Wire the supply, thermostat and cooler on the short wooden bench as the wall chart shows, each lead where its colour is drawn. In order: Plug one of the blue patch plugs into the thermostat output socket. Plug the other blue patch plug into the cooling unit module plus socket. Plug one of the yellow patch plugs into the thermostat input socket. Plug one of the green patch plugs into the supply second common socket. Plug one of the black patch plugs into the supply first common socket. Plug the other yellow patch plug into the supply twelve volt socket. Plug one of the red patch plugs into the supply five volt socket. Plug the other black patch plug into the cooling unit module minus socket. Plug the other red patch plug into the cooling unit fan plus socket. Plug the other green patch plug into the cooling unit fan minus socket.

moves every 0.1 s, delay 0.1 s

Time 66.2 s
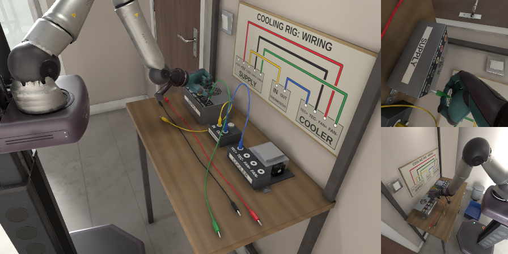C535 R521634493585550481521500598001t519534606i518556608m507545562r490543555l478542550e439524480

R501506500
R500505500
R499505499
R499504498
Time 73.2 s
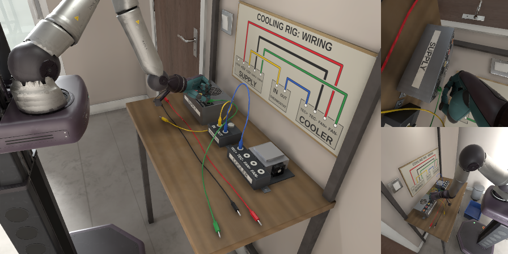C535 R519640492585550481521500598000t518540606i520551607m507544571r490540562l479539556e441530483

R499508497t500502499r500501499
R499508498
R500508500
R499507502
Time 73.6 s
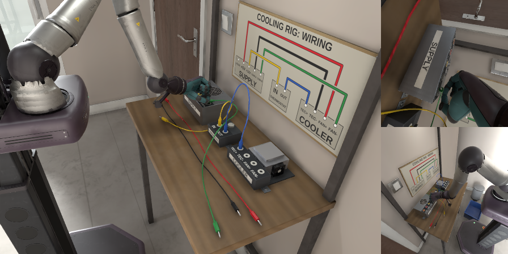C535 R519641492585549482521499598000t518539606i520550606m507544569r490541561l478540555e442531484

R498507503t500502499
R497507502t500502499
R496507500
R497505499t500502499
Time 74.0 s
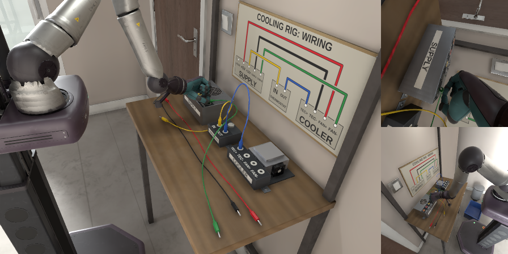C535 R519642492585550482522499598000t518539606i520550606m507544569r490541561l478540555e442531484

R498503500i500500501
R498502500t500501499
hold
hold
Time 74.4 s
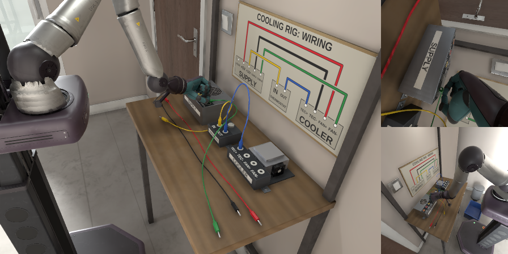C535 R519641492585550482521499598000t517538606i520550607m507544569r490541561l478540555e441531484

hold
hold
hold
hold
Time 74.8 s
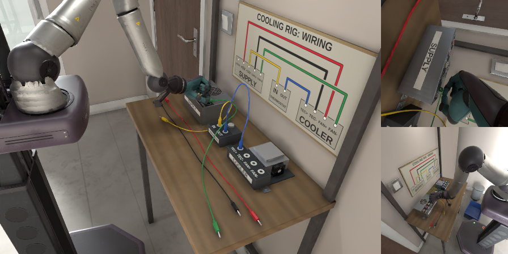C535 R519641493585550482521500598000t517538606i520550607m507544569r490541561l478540555e441531484

hold
hold
hold
hold
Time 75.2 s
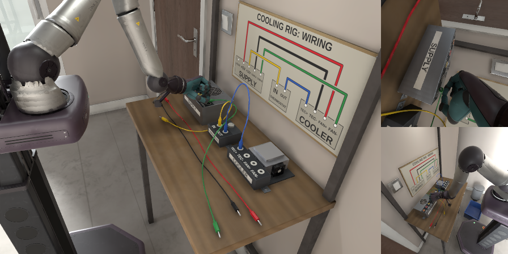C535 R519641493585550482521500598000t517538606i520550607m507544569r490541561l478540555e441531484

hold
hold
hold
hold
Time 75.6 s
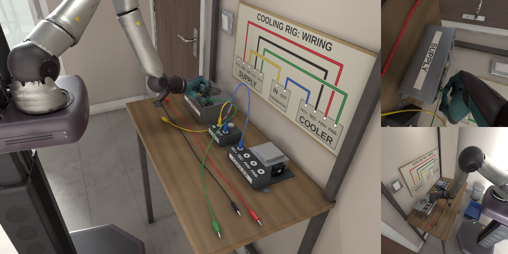C535 R519641493585550482521500598000t517538606i520550607m507544569r490541561l478540555e441531484

hold
hold
hold
R499501499
